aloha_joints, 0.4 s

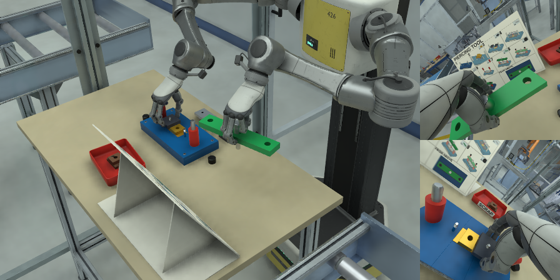R joints 77 57 -90 117 40 -63 88, 663 -143 60, 0 0 -100, 99 10 0, 48, tips 13 17 134, 26 82 136, 7 82 135, -11 46 60. L joints 72 65 -63 128 55 -97 96, 622 226 197, 0 0 -100, -94 -35 0, 41, tips 14 -21 134, 26 -78 135, 7 -79 135, -11 -47 60. Torso joints 743. Base. Camera 1211 1151 986, -38 -71 -59, -86 51 -5
[1.258, 1.130, -1.094, 2.242, 0.967, -1.685, 1.675, 0.40, 0.014, -0.021, 0.134, 0.026, -0.078, 0.135, 0.007, -0.079, 0.135, -0.011, -0.047, 0.060, 1.337, 0.995, -1.573, 2.041, 0.706, -1.093, 1.531, 0.47, 0.013, 0.017, 0.134, 0.026, 0.082, 0.136, 0.007, 0.082, 0.135, -0.011, 0.046, 0.060, 0.743, 0.000, 0.000, 0.000]

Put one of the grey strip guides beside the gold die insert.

[1.267, 1.132, -1.088, 2.242, 0.980, -1.690, 1.673, 0.26, 0.021, -0.065, 0.118, 0.023, -0.056, 0.128, 0.005, -0.057, 0.127, -0.011, -0.046, 0.060, 1.345, 0.993, -1.601, 2.035, 0.691, -1.076, 1.549, 0.32, 0.014, 0.045, 0.128, 0.025, 0.068, 0.133, 0.006, 0.070, 0.132, -0.011, 0.045, 0.061, 0.740, 0.000, 0.000, 0.000]
